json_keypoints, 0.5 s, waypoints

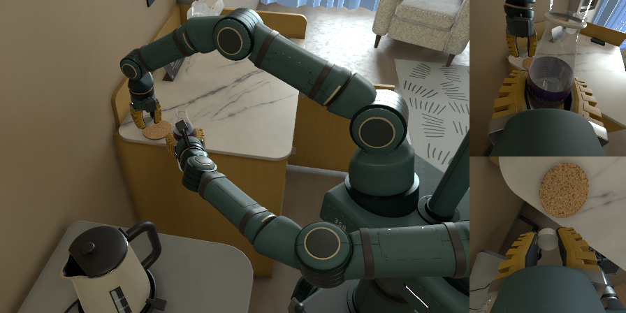R 386 -739 93, 0 1 -100, -100 0 0, 27. L 358 -545 151, -29 -93 -25, -95 30 0, 51. Camera 690 186 849, -40 -59 -70, -83 56 0
{"right": {"points": [386.0, -739.6, 212.8, 409.4, -738.9, 92.8, 362.7, -739.1, 92.8]}, "left": {"points": [393.1, -433.8, 180.1, 324.4, -534.2, 150.5, 392.4, -555.5, 150.6]}}

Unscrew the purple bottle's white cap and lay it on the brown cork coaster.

{"right": {"points": [352.1, -772.0, 205.1, 364.1, -772.6, 85.0, 338.8, -770.8, 85.1]}, "left": {"points": [393.3, -433.6, 180.6, 329.0, -535.4, 151.0, 388.1, -553.9, 151.2]}}
